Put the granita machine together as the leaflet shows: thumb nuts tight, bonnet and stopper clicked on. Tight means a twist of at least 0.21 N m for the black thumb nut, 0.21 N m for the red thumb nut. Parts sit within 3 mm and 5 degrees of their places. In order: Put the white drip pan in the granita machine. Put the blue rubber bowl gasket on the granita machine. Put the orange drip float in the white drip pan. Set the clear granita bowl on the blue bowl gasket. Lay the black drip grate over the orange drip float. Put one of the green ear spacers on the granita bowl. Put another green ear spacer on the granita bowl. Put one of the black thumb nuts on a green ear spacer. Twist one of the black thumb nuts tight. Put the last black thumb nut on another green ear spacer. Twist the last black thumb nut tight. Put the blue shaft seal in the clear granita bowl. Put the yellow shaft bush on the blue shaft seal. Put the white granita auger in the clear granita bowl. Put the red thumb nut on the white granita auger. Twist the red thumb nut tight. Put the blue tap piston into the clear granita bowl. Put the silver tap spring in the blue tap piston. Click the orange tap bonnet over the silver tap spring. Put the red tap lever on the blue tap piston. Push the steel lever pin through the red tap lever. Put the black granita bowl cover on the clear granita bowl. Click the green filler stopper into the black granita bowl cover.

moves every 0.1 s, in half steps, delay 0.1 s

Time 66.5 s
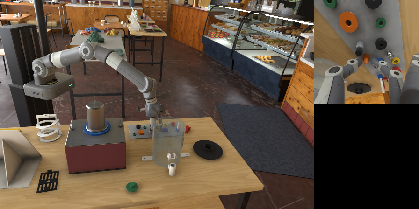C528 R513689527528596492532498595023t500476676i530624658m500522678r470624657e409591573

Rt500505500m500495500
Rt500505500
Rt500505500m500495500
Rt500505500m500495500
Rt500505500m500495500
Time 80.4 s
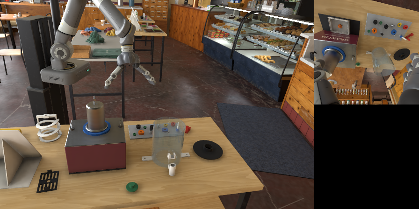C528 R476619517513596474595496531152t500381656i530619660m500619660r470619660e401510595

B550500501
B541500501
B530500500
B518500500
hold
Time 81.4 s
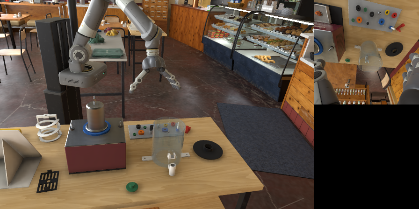C528 R505620509511596476595496531152t500382658i530615662m500615662r470615663e432512588

R555536430519508508500t500507505i500493504m500494504r500494504
R554536420520508507500t500504502i500497502m500498501r500498501
R548532418519508505500t500507504i500496503m500497502r500497502
R539530419518508504500t500502501i500501500m500498501r500499500
R529530430515506503500t500503502i500499500m500497502r500498501
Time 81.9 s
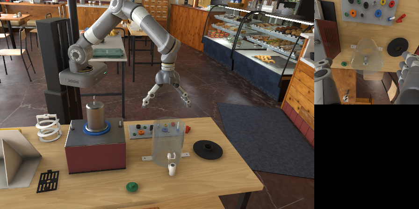C528 R519630490502600492597500523152t500394667i530603670m500604670r470604669e456532568

R520534447510504503500t500505503i500498500m500497502r500498501
R513532467504502499500m500497501r500498501
R505524486i500499501m500498501r500498501
R500514497t500496498i500502499m500503498r500502499
hold
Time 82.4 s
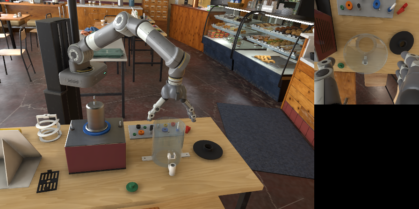C528 R524638478500600500598500520152t500399670i530601671m500600672r470601671e463548552

hold
R500500500i500501500r500501500
hold
hold
R500512500
R500524500
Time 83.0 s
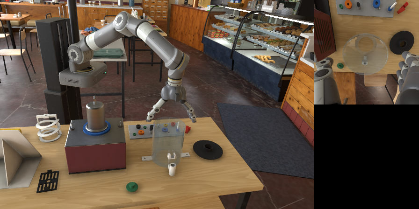C528 R524639478500600500598500520152t500395668i530604670m500603670r470604670e463548552

R502536499
R502540499e513520500
R500534500
R500522503
R500508500500498500500
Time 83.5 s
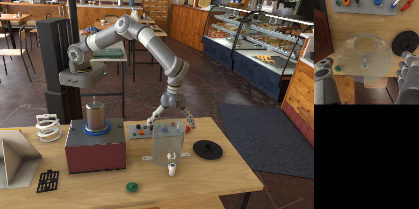C528 R524648478500600500598500520152t500395668i530604670m500603670r470604670e465552552

hold
R500500500500500500500
Rt500503502i500496503m500497502r500495503
Rt500511507i500488508m500490507r500487508
Rt500511507i500487507m500490507
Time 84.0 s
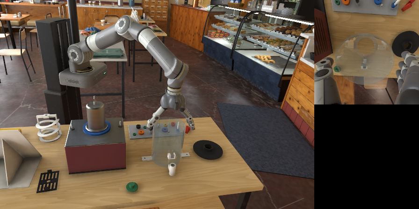C528 R524649478500600500598500521152t500396669i530602672m500602671r470601672e465552552

Rt500511506i500486505m500489506r500488505
Rt500510503i500487502m500487503r500488502
Rt500498499i500488501m500487502r500488501
Ri500488500m500488500r500489500
Rt500495498i500489500m500502501r500489500
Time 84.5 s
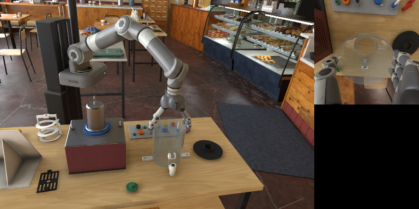C528 R524650478500600500598500521152t500404674i530580678m500584678r470580679e465552552

Rt500507503i500501500m500500501r500501500
Rt500521509i500499502m500492503r500499502
Rt500533511i500492503m500483503r500492503
Rt500532510i500486503m500483503r500486503
Rt500532509i500483502m500480503r500483502
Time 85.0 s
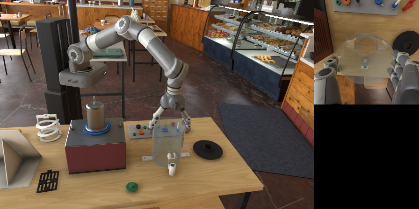C528 R524649477499600500598501520152t500407675i530578679m500584678r470578679e465552552

Rm500479503
hold
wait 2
Re490490490
Re483484481
Re477484477
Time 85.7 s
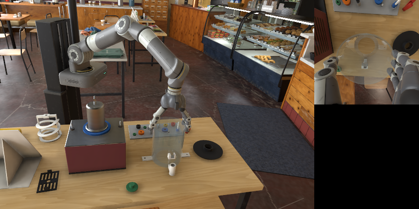C528 R524649478499600500598501521152t500406675i530577678m500583678r470577679e465552551

Re477486477
Re477486477
Re479488476
Re479490476
hold
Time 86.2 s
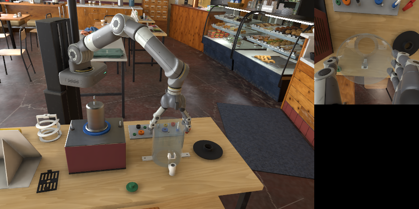C528 R524649478499600500598501521152t500406675i530577678m500583678r470577679e460549545

hold
hold
R500484500
R496464501500504497500
R484434505500516497500
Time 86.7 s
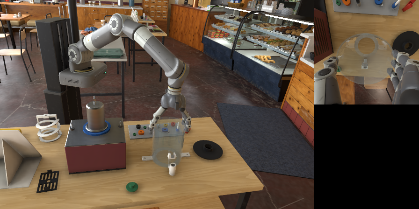C528 R524649478499600500598501521152t500406675i530578678m500583678r470577679e458548543

R468410514502530499500
R450402523500546500500t500531509m500479504r500485502
R438402528500560500500
R434404529501568502500
R432408527501572502500
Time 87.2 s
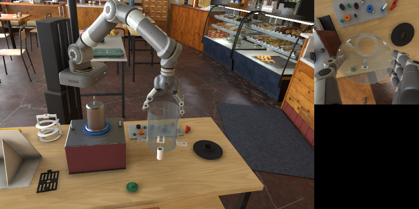C528 R514627482501600500599499485152t500406675i530578678m500583678r470577679e449532553

R434414523501572502500
R436418519501572502500
R439422516503574500500
R440424514504574502500
R440426511502572503500
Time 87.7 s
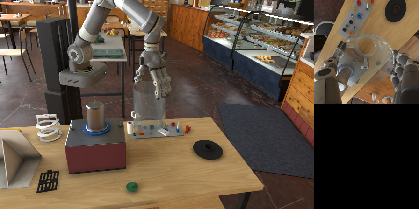C528 R496604488502600500565499424152t500406675i530578678m500583678r470577679e435517565

R441428508501572502500
R441430508501572502500t500530509m500478504
R438428505502572503500
R437430503502574503500
R436430499501574502500
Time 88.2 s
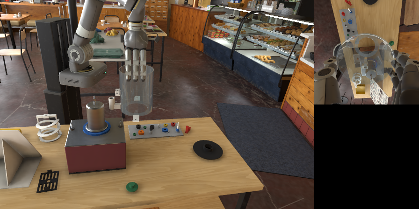C528 R479585491502600501499501400152t500406675i530578678m500583678r470577679e424510572

R432430497501572502500
R428430492501572502500
R423432486502572503500
R420434481502570503500
R412442472501568502500
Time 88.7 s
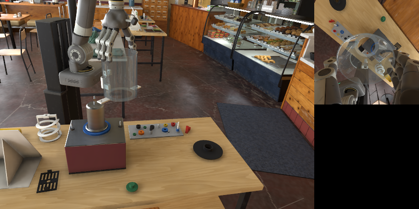C528 R460566489502600501433502425152t500406675i530578678m500583678r470577679e412506576

R409452464501564502500
R418478460501552502500
R435508459501540502500t500529509m500477505
R460540471501528502500
R479564483500518503500
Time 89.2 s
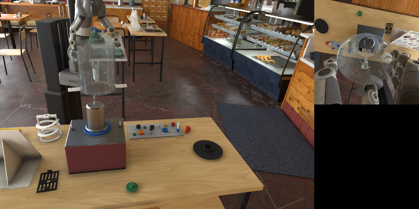C528 R437558480502600501404502472152t500406675i530578678m500583678r470577679e410505573

R492586493500508503500
R500600500498502501500
R501602502
R501592502
R502574503
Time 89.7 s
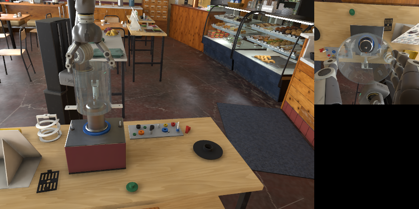C528 R434583477501600501402501481152t500406675i530577678m500583678r470577679e412506573

R502558503
R501540502
R501524502
R501510502
hold
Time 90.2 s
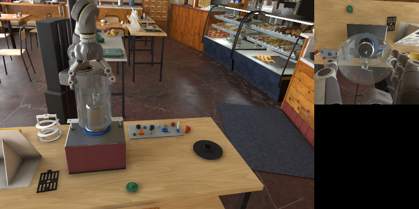C528 R435599477501600501402501481152t500406675i530577678m500583678r470577679e415507572

hold
R500496500
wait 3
R501494502
R504494502503498500500t500528509m500476505
R504502502
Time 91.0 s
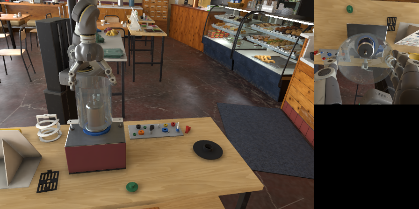C528 R435599477501600500402501480152t500406675i530577678m500583678r470577679e415507572

R500510500
R498516501
R498518501
R500518500
R500518500
